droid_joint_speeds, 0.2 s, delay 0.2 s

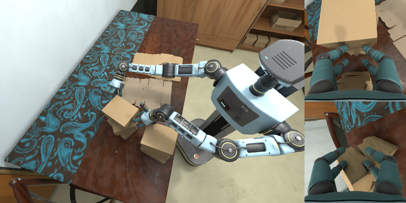R joints 51 44 -8 51 -99 74 -49, 664 -446 202, 67 49 -57, -55 -19 -81, 44, tips 19 -30 131, 19 30 131, -19 30 131, -19 -31 131. L joints 83 -17 -78 52 59 -60 91, 575 -235 206, 47 -44 -77, -86 -42 -29, 33, tips 18 24 131, 19 -25 132, -19 -24 131, -19 24 131. Torso joints 666. Camera 669 71 961, -26 -43 -86, -87 49 2

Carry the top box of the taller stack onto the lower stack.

[0.00, 0.00, 0.00, 0.00, 0.00, 0.00, 0.00, 0.61, 0.000, 0.000, 0.000, 0.000, 0.000, 0.000, 0.000, 0.000, 0.000, 0.000, 0.000, 0.000, 0.00, 0.00, 0.00, 0.00, 0.00, 0.00, 0.00, 0.70, 0.005, -0.002, -0.003, 0.000, 0.005, 0.002, 0.000, 0.000, 0.000, 0.000, 0.000, 0.000, 0.000]
